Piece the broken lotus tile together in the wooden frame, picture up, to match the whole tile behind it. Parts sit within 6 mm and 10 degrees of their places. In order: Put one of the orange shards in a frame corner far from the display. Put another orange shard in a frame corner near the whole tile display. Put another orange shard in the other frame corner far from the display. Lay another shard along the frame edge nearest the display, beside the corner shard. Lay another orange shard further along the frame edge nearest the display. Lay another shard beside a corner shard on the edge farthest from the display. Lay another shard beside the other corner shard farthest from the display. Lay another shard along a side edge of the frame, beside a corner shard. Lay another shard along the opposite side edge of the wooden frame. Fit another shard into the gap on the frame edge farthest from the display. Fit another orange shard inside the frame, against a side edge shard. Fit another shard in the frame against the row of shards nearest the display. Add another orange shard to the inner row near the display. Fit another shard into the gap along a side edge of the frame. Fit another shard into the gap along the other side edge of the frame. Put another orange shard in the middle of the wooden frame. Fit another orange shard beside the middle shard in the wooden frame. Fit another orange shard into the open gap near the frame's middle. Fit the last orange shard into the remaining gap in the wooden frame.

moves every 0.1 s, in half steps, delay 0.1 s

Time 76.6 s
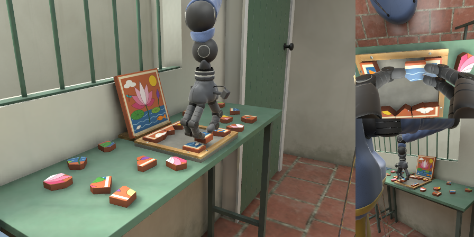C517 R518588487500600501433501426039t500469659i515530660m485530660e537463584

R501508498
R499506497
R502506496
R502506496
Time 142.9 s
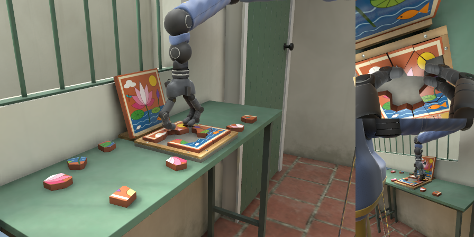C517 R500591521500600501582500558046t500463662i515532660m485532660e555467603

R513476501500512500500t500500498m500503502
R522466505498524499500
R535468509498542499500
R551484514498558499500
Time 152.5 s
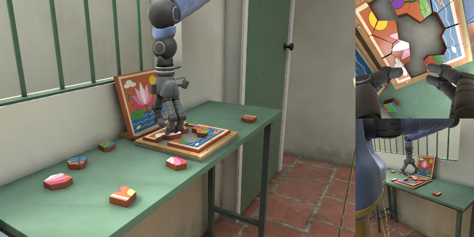C517 R487585493500600500545500410052t500462661i515537663m485537663e535462581

R472498376500540500500e438486389
R472492376500540500500e445502397
R473496379498538499500e452518397
R471496378497538501500e455492386
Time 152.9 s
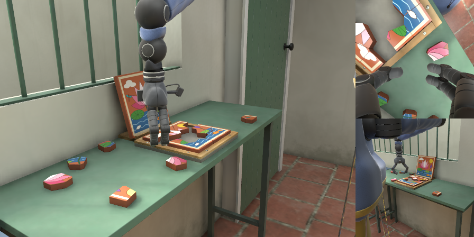C517 R480585468501600501517500401052t500462661i515537663m485537663e522460558

R472498376499538502500e459488381
R472494376499538502500e466500386
R473498379499538502500e471520388
R472502382499538502500e476530393
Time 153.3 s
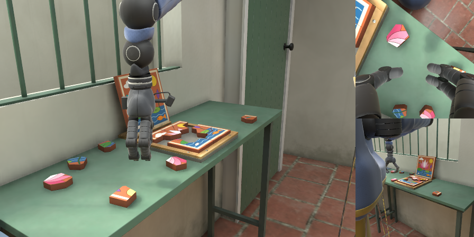C517 R474585442501600500489500401052t500462661i515537663m485537663e513458534

R475506388499536502500e481528395
R481512406499530502500e488504405
R484516427499522502500e493498418
R488510453499514502500e496506450
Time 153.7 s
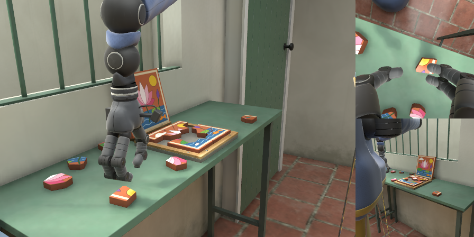C517 R468587419501600500464501407052t500462661i515537663m485537663e509462511

R496508474499508502500e498512475
R498502490
R502498496
hold
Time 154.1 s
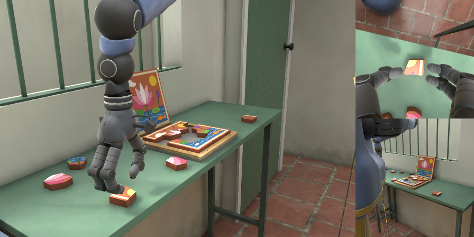C517 R466589412500600500457500410052t500462661i515537663m485537663e508462504

hold
hold
hold
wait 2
R503498499
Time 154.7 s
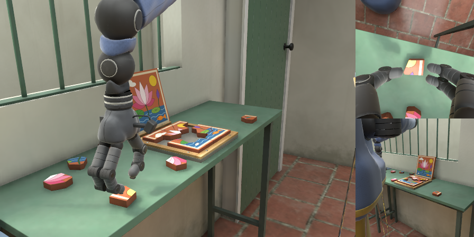C517 R466589412500600500458500409052t500462661i515537663m485537663e508462504

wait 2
R503514499
R505528498501500498500
R505534498
R502526496
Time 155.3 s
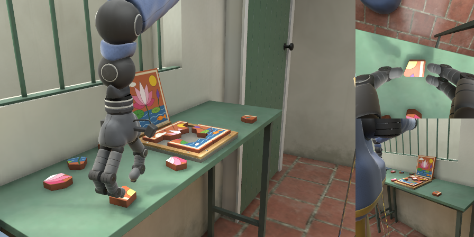C517 R466592412500600500457500410052t500462661i515537663m485537663e508464503

R503514497
R503502499
hold
hold
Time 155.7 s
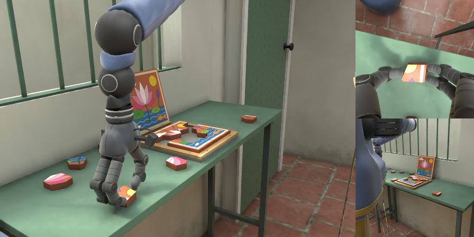C517 R466596412501600500458500409052t500462661i515537663m485537663e508467502

hold
Rt500506498i500495497m500495497
hold
Rt500505498m500495497
Rt500501499i500497499m500497499
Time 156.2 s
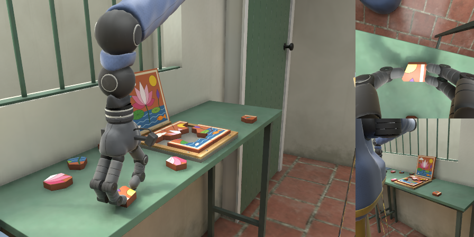C517 R466596412501600500458500409045t500467660i515533661m485534661e508467502

Rt500496501i500499499m500499499
Rt500499501i500497499m500497499
Rt500504499i500495498m500494498
Rt500507497i500493498m500493498
